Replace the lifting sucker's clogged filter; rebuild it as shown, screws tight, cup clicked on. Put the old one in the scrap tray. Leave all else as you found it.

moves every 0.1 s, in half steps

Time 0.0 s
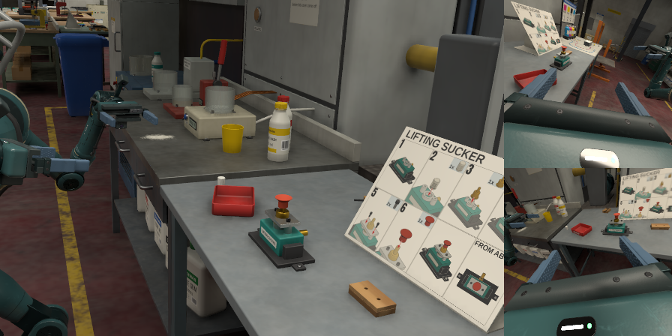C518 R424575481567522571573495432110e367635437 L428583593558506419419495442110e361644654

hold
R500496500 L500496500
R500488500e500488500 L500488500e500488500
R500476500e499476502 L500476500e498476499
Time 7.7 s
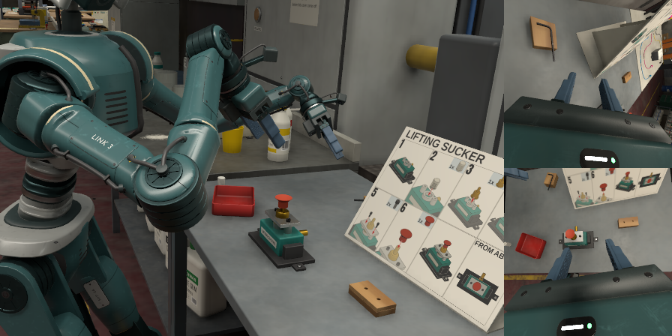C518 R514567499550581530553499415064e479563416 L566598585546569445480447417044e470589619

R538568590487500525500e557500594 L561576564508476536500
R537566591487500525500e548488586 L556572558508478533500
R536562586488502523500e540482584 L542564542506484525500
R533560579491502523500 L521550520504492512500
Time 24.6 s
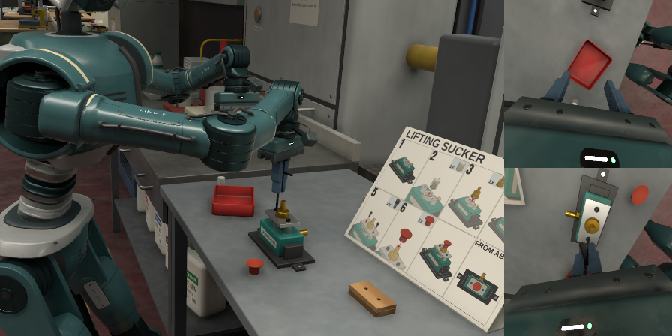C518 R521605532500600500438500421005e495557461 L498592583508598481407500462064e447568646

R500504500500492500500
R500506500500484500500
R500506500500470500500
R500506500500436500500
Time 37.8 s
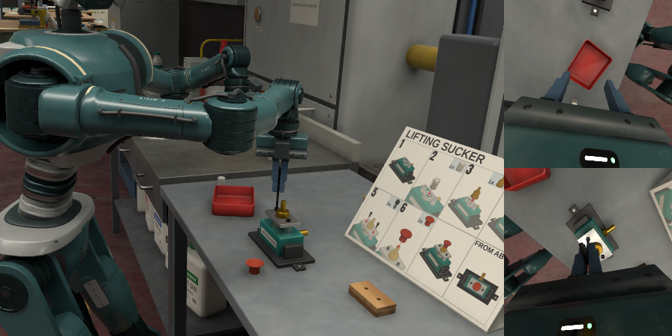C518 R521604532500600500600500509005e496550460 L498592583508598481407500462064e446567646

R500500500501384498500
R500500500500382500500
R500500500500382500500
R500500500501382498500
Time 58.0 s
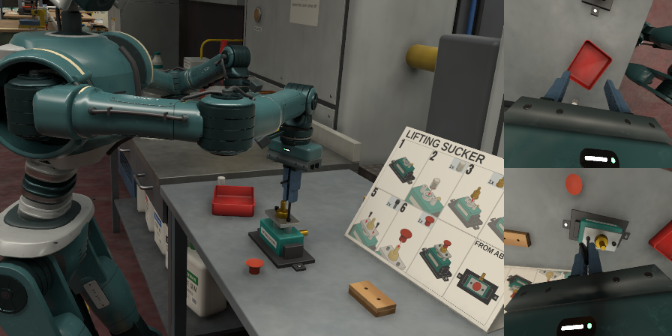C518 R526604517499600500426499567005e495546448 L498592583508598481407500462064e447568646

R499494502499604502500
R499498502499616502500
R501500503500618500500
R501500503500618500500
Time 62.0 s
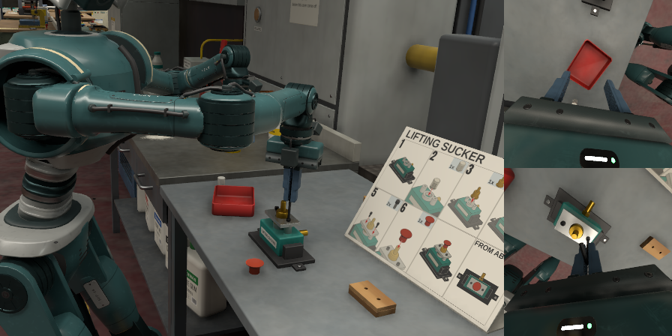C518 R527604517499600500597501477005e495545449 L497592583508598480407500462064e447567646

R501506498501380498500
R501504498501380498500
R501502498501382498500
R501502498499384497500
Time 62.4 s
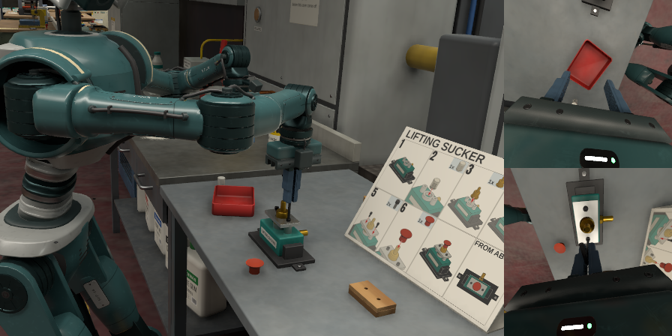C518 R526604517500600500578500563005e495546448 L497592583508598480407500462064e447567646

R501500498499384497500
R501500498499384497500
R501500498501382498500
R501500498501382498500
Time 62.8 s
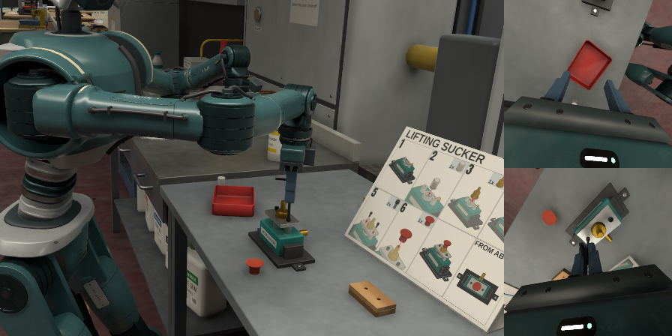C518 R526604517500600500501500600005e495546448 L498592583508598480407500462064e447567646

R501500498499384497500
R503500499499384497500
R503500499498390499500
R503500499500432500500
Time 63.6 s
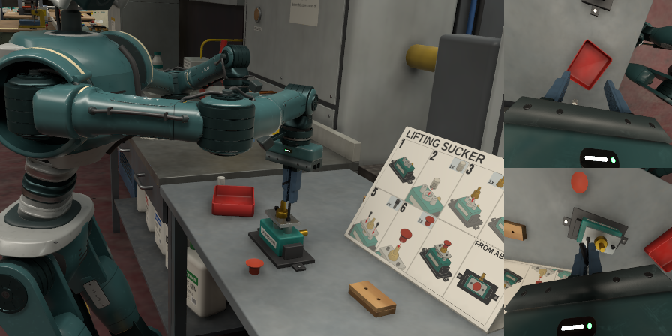C518 R526604517499600500418500557005e495547448 L498592583508598480407500462064e447567646

hold
R501492498500524500500
R500486500500552500500
R500488500498582499500
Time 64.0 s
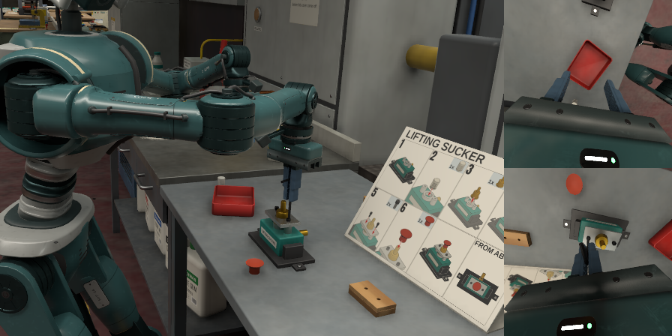C518 R527603517500600500430500572005e495546448 L498592583508598481407500462064e447567646

R499496502499604502500e501490506
R499500502499616502500
R499500502499618502500
R499500502500618500500
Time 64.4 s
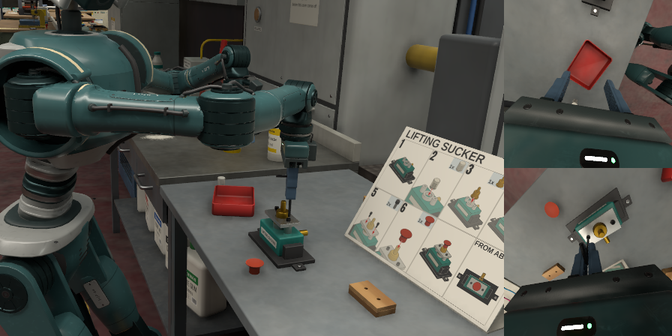C518 R526602517500600499506501600005e495544448 L498592583508598481407500462064e447567646

R502500501500618500500
R500500500502618501500
R499500502501620503500
R500502500499618502500
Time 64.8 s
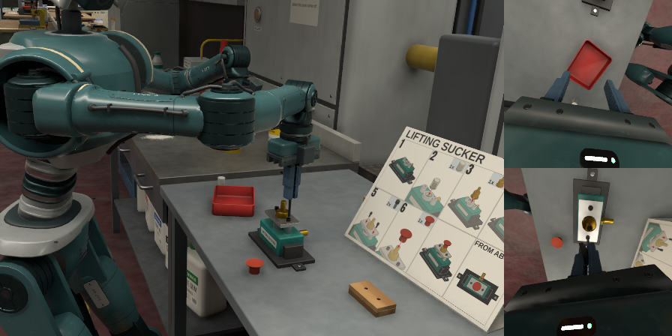C518 R527602517500600500575500566005e495544448 L498592583508598481407500462064e447567646

R502502501499618502500
R502500501500618500500
R500498500500618500500
R501500498499618502500e501490503
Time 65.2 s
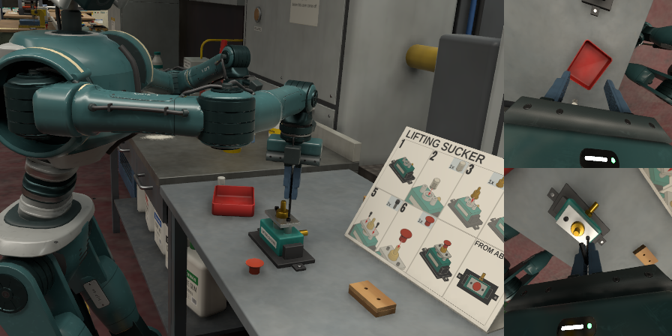C518 R527603517500600500596500472005e495544448 L498592583508598481407500462064e447567646

R501500498499618502500
R502500501500618500500
R500500500500618500500
R501500498499620502500
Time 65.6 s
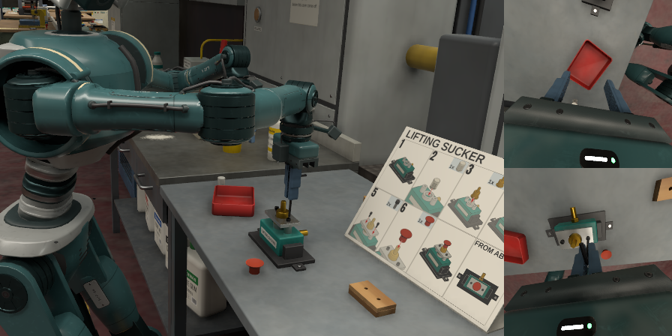C518 R527603517500600500538500407005e495543448 L498592583508598481408500462064e447567646

R500500500499618502500
R500500500499618502500
R498500499499618502500
R498500499500616500500
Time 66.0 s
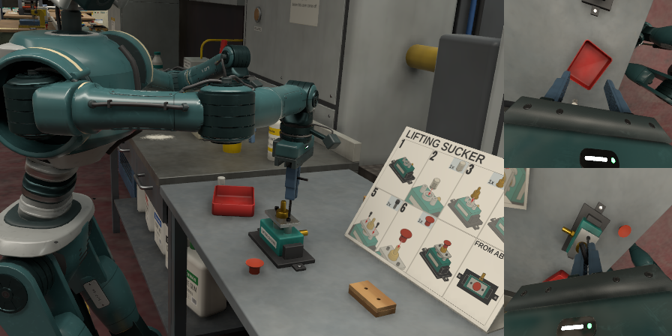C518 R527603517500600500452500413005e495542449 L498592583508598481407500462064e447567646

R500500500500614500500
R500500500499588502500
R500502500499558502500
R500508500500530500500
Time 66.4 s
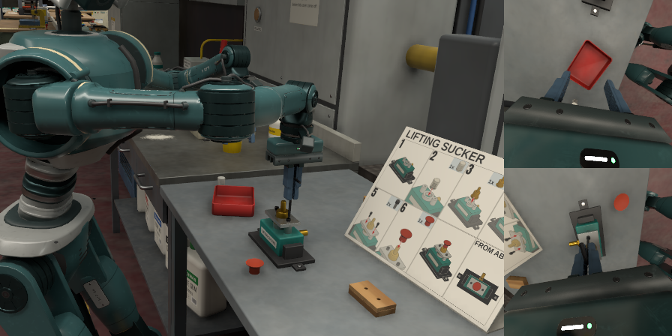C518 R527603517500600500408500461005e495542449 L498592583508598480407500462064e447567646

R500512500
R500510500
R500506500500492500500
R503500499501450498500
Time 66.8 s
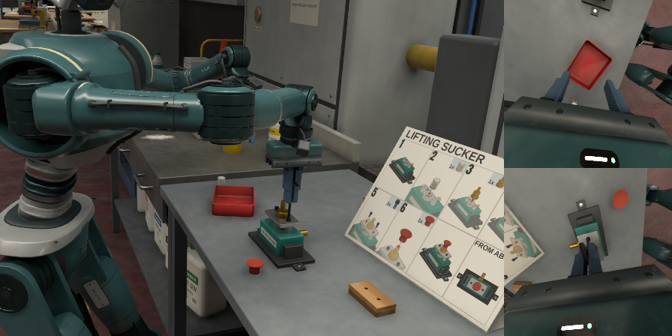C518 R527604517500600500407500464005e495543449 L498592583508598481407500462064e447567646

R503500499501406498500
R502500501501388498500
R502500501499386497500
R502500501501384498500
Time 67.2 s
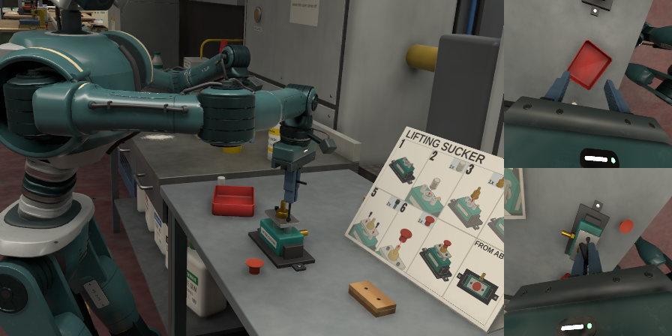C518 R527604517500600500459500409005e495543449 L498592583508598481407500462064e447567646

R502500501501382498500
R502500501501382498500
R500500500501380498500
R500500500501384498500
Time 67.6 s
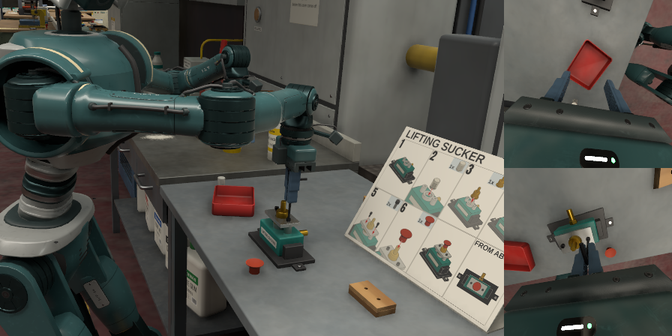C518 R527604517499600500546500411005e495544449 L498592583508598481407500462064e447567646

R500500500501384498500
R500500500501382498500
R500500500501382498500
R500500500501384498500
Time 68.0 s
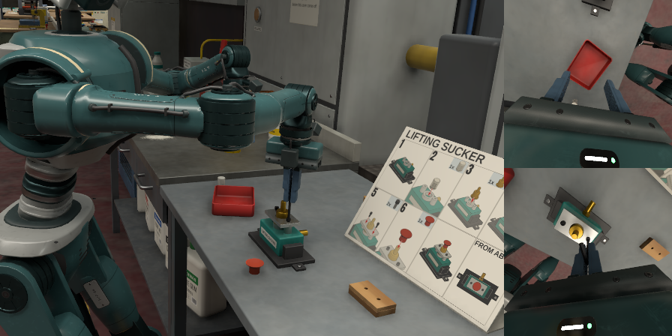C518 R527604517500600500595500469005e495545449 L498592583508598481407500462064e447567646

R500500500501382498500
R501500498501384498500
R501500498501384498500
R501500498501384498500e500494500
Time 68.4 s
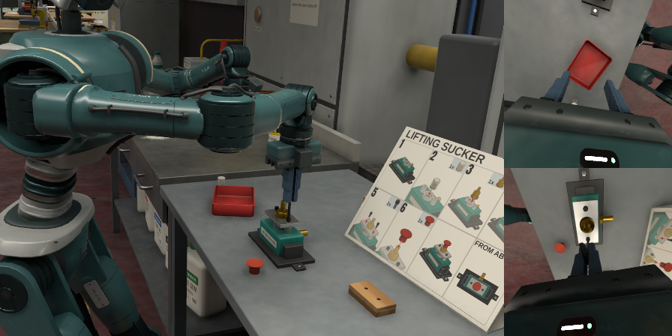C518 R526604517500600500578500563005e495546448 L498592583508598480407500462064e447567646

R501500498499382497500
R501500498499384497500
R501500498499384497500
R501500498501382498500
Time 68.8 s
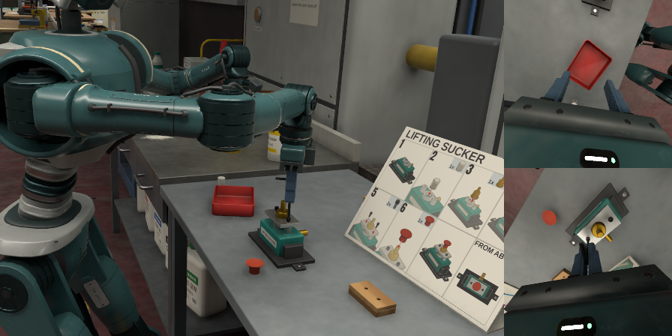C518 R526604517500600500501500600005e495545448 L498592583508598480407500462064e447567646

R501500498501382498500
R501500498499382497500
R501500498499390497500
R503500499498432499500
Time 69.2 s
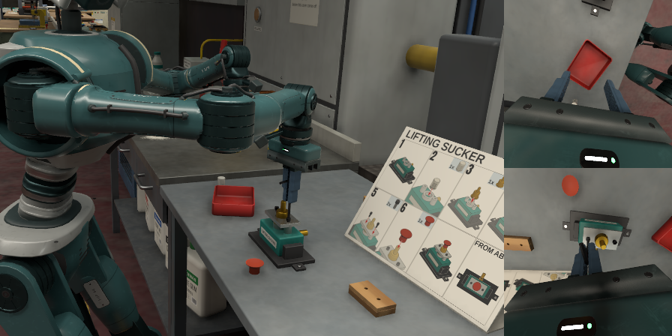C518 R526604517500600500424500566005e495546448 L498592583508598480407500462064e447567646

R501500498500476500500
hold
hold
R500492500498524499500
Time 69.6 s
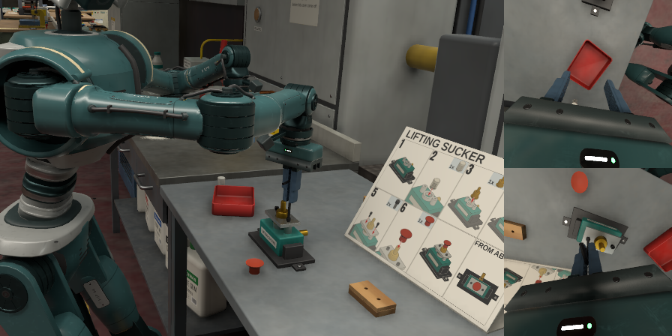C518 R526604517500600501418499557005e495546448 L498592583508598481407500462064e447567646

R500486500498552499500
R502488501499580502500
R499496502499604502500
R499500502499614502500
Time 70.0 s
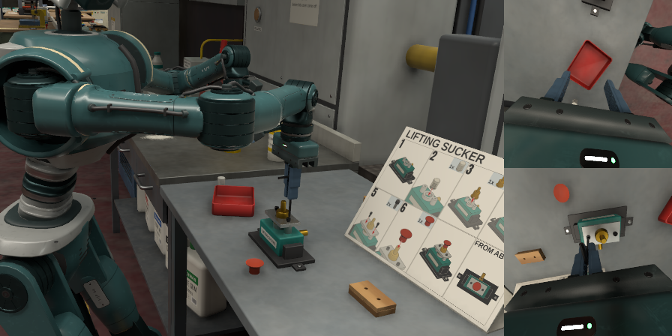C518 R527602517500600500462500593005e495545448 L498592583508598481407500462064e447567646

R499500502500618500500
R500500500500618500500
R500500500499618502500
R502500501501620503500e501494503
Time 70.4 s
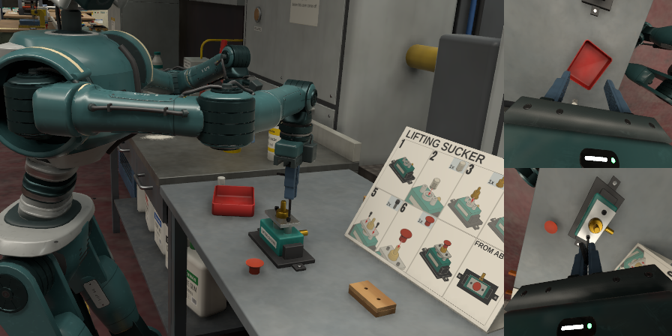C518 R527602517500600500548500588005e495544448 L498592583508598481407500462064e447567646

R501500503500620500500
R500500500500618500500
R500500500500618500500
R502500501499618502500
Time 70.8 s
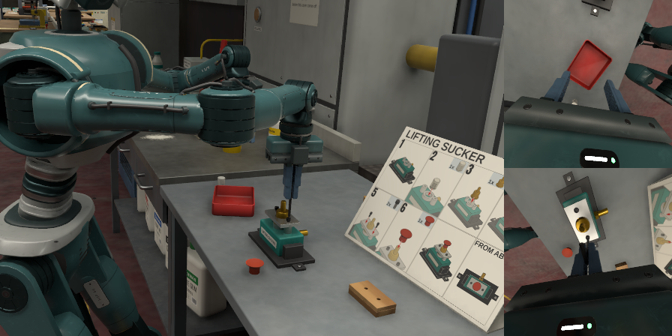C518 R527602517500600500599500516005e495543448 L498592583508598480407500462064e447567646

R502500501499618502500
R500500500500618500500
R500500500500618500500e498490496
R501500498499618502500
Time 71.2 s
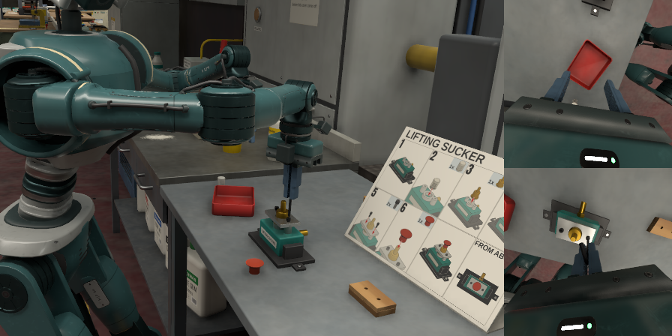C518 R527603517500600500574500433005e495542449 L498592583508598481407500462064e447568646

R501500498499618502500
R500500500500618500500
R500500500500618500500
R500500500501618503500
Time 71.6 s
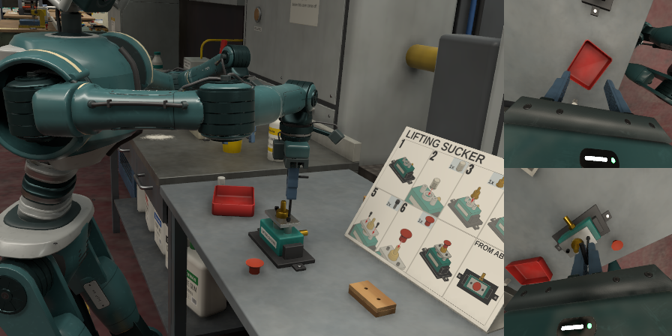C518 R527603517500600500494500400005e495541449 L498592583508598480408500462064e447568646

R500500500501618503500
R499500497499618502500
R498500499499614502500
R500500500500590500500
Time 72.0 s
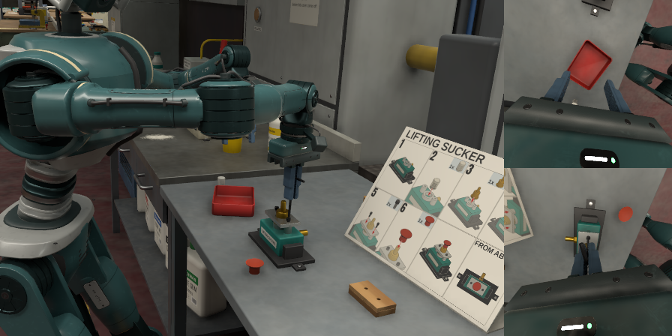C518 R527603517500600500419500441005e494540448 L498592583508598481407500462064e447568646

R500502500500560500500
R500508500499530502500
R500512500
R500510500500502500500
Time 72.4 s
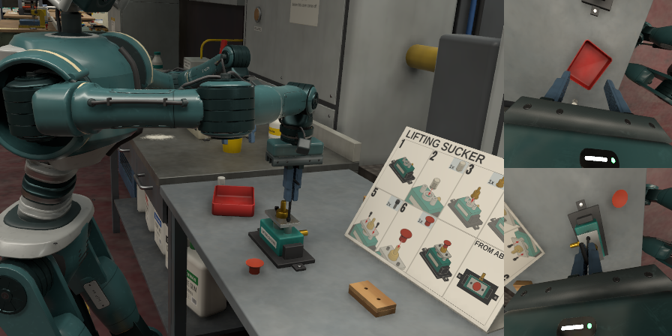C518 R527604517499600500406499466005e495541449 L498592583508598481407500462064e447568646

R500504500501492498500
R502500501501450498500
R502500501501406498500
R502500501501388498500
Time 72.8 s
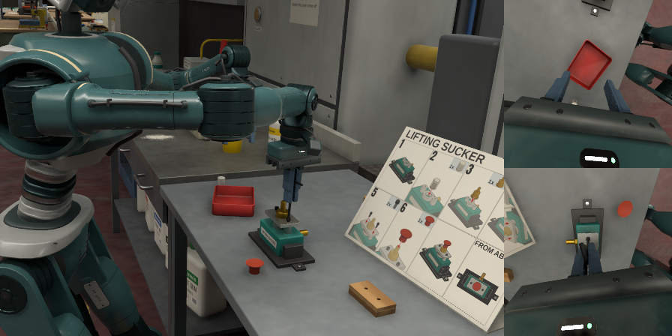C518 R527604517499600500425500434005e495542449 L498592583508598481407500462064e447568646

R502500501501384498500
R502500501501382498500
R502500501501384498500
R502500501502382497500
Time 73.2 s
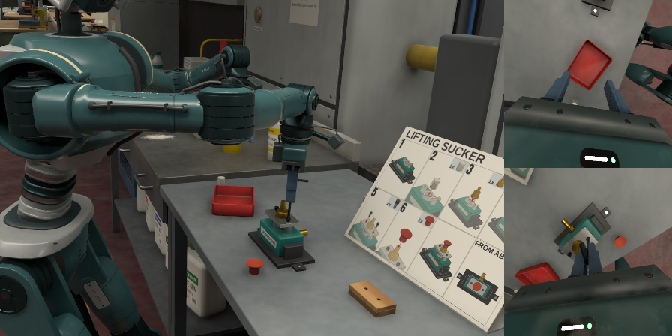C518 R527604517499600500503500400005e495543449 L498592583508598481407500462064e447568646

R502500501502384497500e499496497
R502500501501384498500
R502500501499382497500
R500500500501384498500
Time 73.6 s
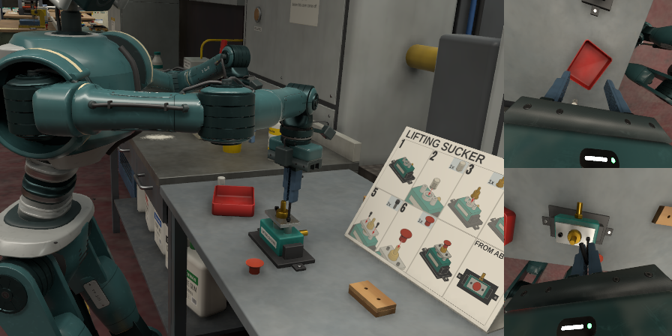C518 R527604517499600499580500439005e495543449 L498592583508598481407500462064e447568646

R500500500501384498500
R500500500501384498500
R500500500501382498500
R501500498501382498500
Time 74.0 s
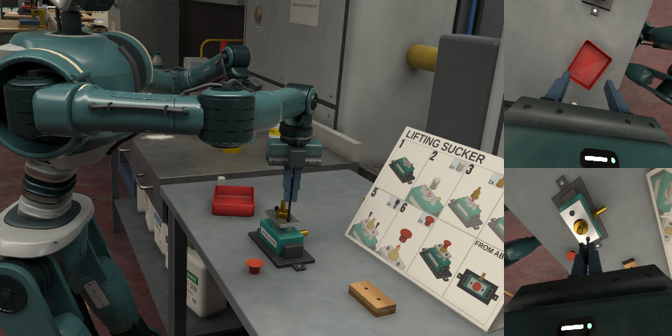C518 R526604517500600500597501523005e495544449 L498592583508598481407500462064e447568646

R501500498501382498500
R501500498501382498500
R501500498501384498500
R501500498501384498500
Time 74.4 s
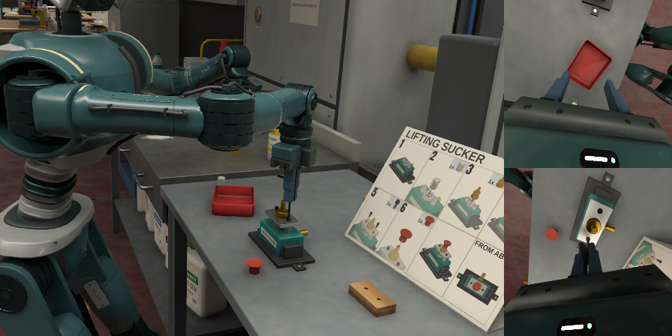C518 R526604517499600500543500590005e495545448 L498592583508598481407500462064e447568646

R501500498499384497500
R501500498499382497500
R501500498499382497500
R501500498501384498500
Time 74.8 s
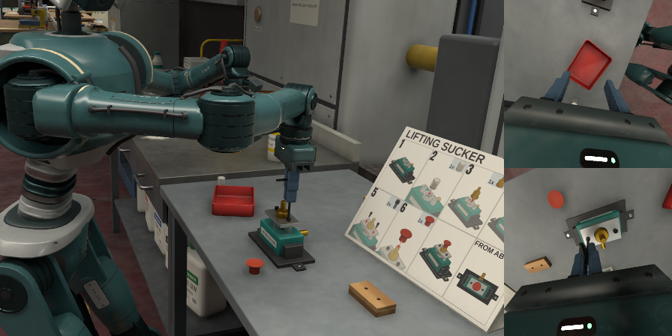C518 R526604517500600500458500591005e495545448 L498592583508598481407500462064e447568646

R501500498501392498500
R501500498498432499500
R501502498498474499500
hold
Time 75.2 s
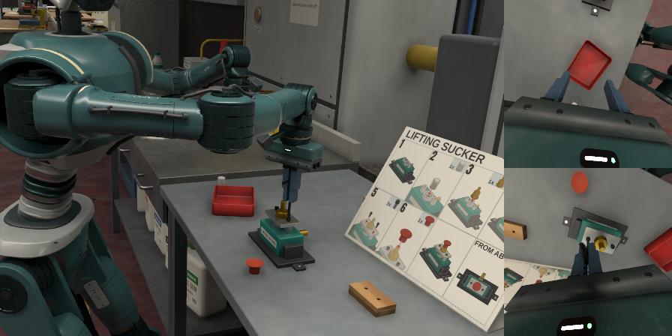C518 R526604517500600500418500557005e495546448 L498592583508598480407500462064e447568646

hold
R501492498500524500500
R500486500500552500500e500486500
R500488500498582499500e501486503
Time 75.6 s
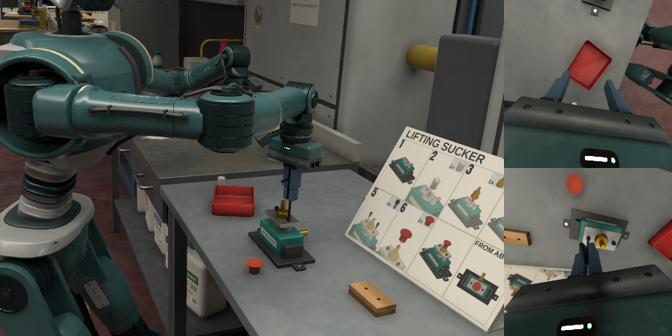C518 R527603517500600500430500571005e495545448 L498592583508598480407500462064e447568646

R499496502499606502500e501490506
R501500503499616502500
R501498503500618500500
R499498502500618500500
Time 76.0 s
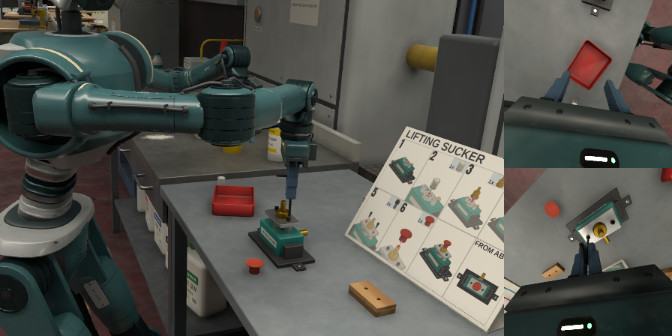C518 R527602517500600499506501600005e495543448 L498592583508598481407500462064e447567646

R500500500502618501500
R502500501501620503500
R500500500499618502500
R499500502499618502500
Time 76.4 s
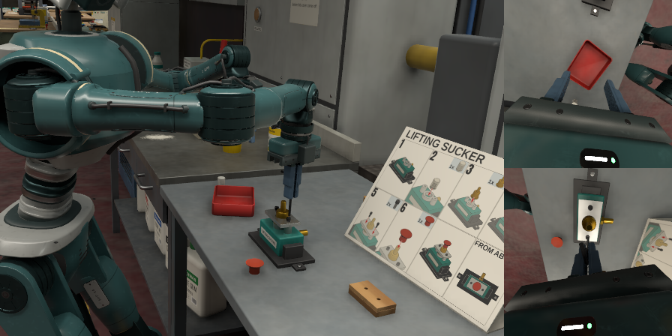C518 R527602517500600500582500558005e495543449 L498592583508598481407500462064e447567646

R501500503500618500500
R502500501500620500500
R501500498499618502500
R501500498499618502500
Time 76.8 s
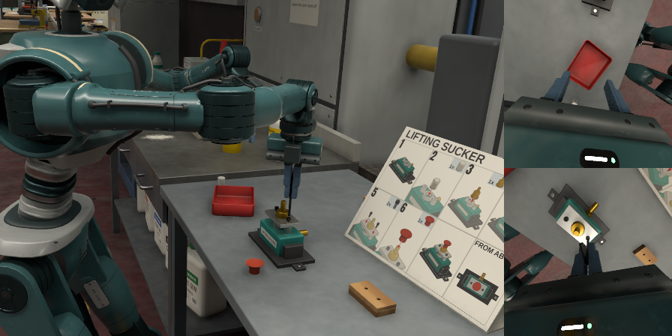C518 R527602517500600500596500472005e495542449 L498592583508598481407500462064e447567646

R500500500500618500500
R500500500500618500500e501490503
R501500498499618502500
R500500500499618502500
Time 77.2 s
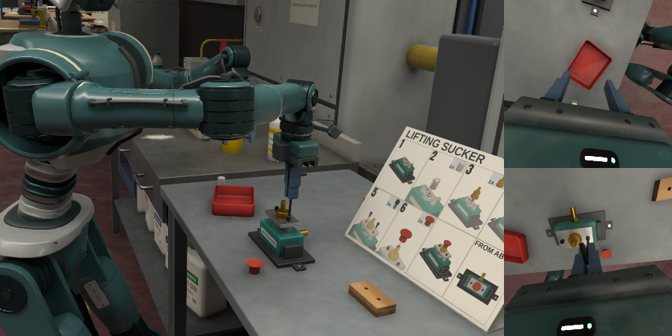C518 R527602517500600500538500408005e495541449 L498592583508598481407500462064e447568646

R500500500499618502500
R500500500500620500500
R500500500500618500500
R500500500499618502500
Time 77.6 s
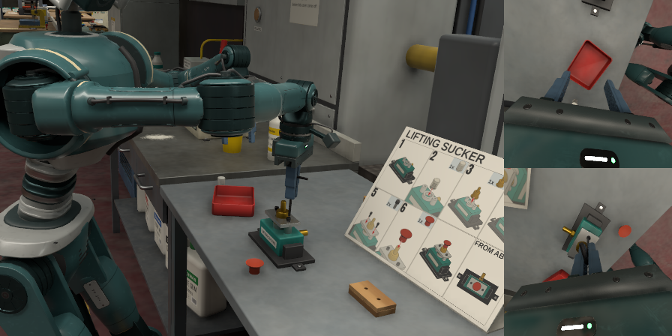C518 R527602517500600500452500412005e494540449 L498592583508598481408500462064e447568646

R498500499499614502500
R498500499499590502500
R500502500502560501500
R500508500500530500500
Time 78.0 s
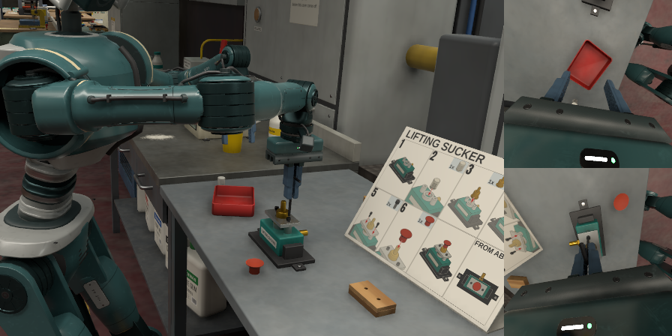C518 R527602517500600500407500462005e494539449 L498592583508598480407500462064e447568646

R500512500500508500500
R500508500
R502506501500492500500
R502502501500450500500
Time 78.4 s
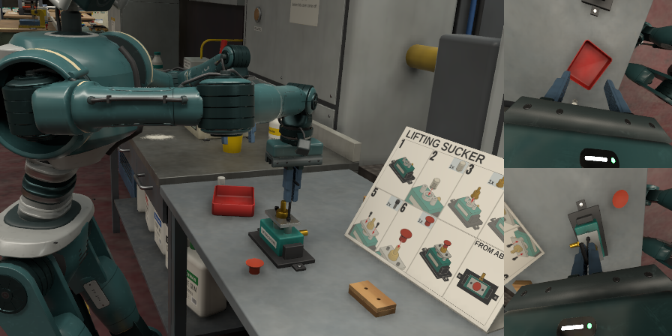C518 R527604517499600500407499463005e494540449 L498592583508598481407500462064e447568646

R502500501501406498500
R502500501502388497500
R502500501501386498500
R502500501501384498500
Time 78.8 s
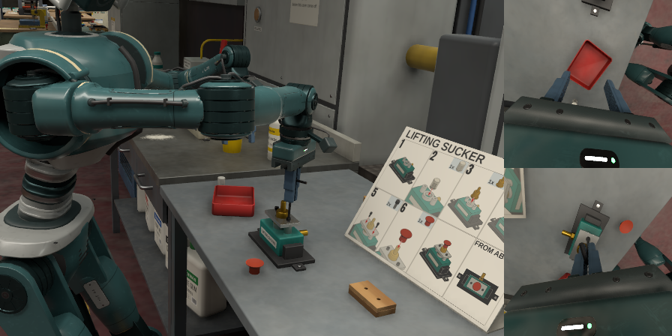C518 R527604517499600500460499409005e495541449 L498592583508598481407500462064e447568646

R502500501501382498500e500500500
R502500501501382498500
R502500501501384498500
R502500501502384497500
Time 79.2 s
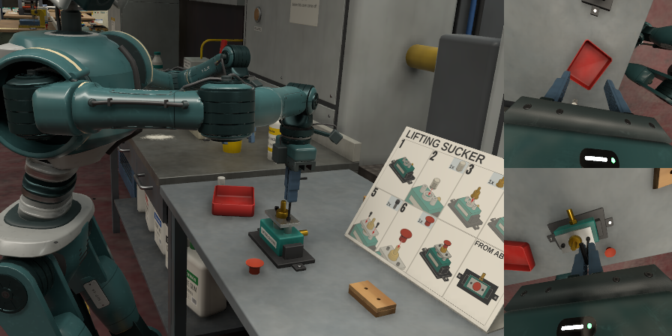C518 R527604517499600499546500411005e495542449 L498592583508598481407500462064e447567646

R500500500502382497500
R500500500501382498500
R500500500501382498500
R500500500501384498500
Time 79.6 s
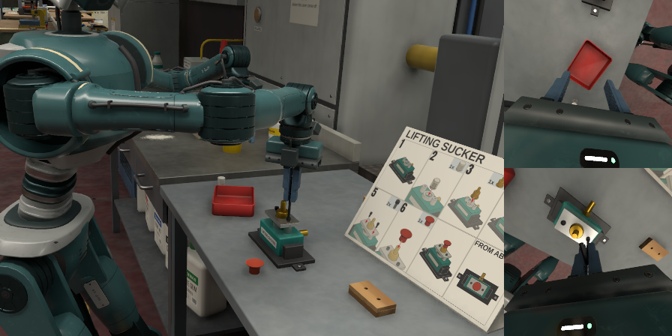C518 R527604517500600500598500480005e495543449 L498592583508598481407500462064e447567646

R500500500501384498500
R500500500501384498500
R501500498501382498500
R501500498501384498500
